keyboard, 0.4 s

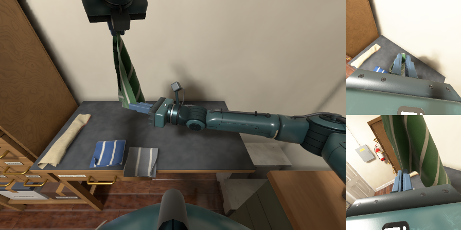R -128 287 363, -97 -3 26, 25 19 95, 2. L -142 77 411, -34 61 71, 91 0 42, 11. Base. Head 0 42. Camera 1380, 0 67 74, 100 0 0

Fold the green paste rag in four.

R> d10 r1 s6 i1 e6 l7 z2 L> d4 f5 s3 k3 l4 x5
